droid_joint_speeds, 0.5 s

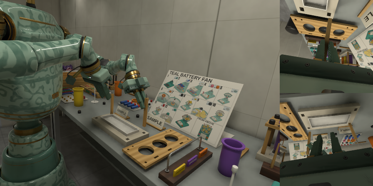R joints 73 55 -71 130 93 -81 42, 425 -133 195, 28 41 -87, -82 58 1, 23. L joints 64 4 -61 79 64 -82 37, 582 -87 149, 44 -42 -79, 73 68 4, 11. Torso joints 336. Base. Camera 578 -788 395, -3 96 -26, 100 5 7

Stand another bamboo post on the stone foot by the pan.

[0.00, 0.00, 0.00, 0.00, 0.00, 0.00, 0.00, 0.79, -0.08, 0.01, 0.01, -0.02, -0.10, 0.14, 0.01, 1.00, 0.000, 0.000, 0.000, 0.000]
